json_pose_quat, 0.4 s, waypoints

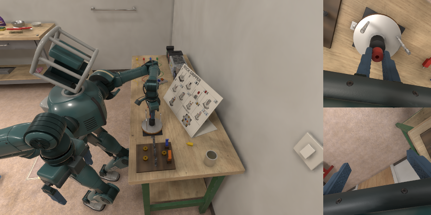R 317 -361 333, 0 0 -100, 0 100 0, 110. L 361 169 116, 0 0 -100, -59 81 0, 20. Base. Camera 606 -522 820, -20 73 -66, 96 29 3
{"right": {"position": [0.317, -0.361, 0.333], "rotation": [0.000, 0.000, -1.000, 0.000], "gripper": 0.110}, "left": {"position": [0.361, 0.169, 0.116], "rotation": [0.002, 0.311, -0.950, 0.000], "gripper": 0.020}, "base": [0.000, 0.000, 0.000]}

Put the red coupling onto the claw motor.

{"left": {"position": [0.360, 0.170, 0.109], "rotation": [0.001, 0.307, -0.952, -0.001], "gripper": 0.013}}
